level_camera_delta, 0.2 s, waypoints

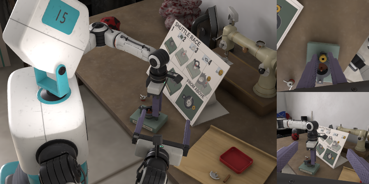R 84 859 912, 18 9 98, 97 14 -19, 128. L 76 1109 1231, 0 100 -1, -33 -1 -94, 27. Camera 1189, 0 63 77, 100 0 0

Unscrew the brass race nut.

R500500500 L500500500500500500473
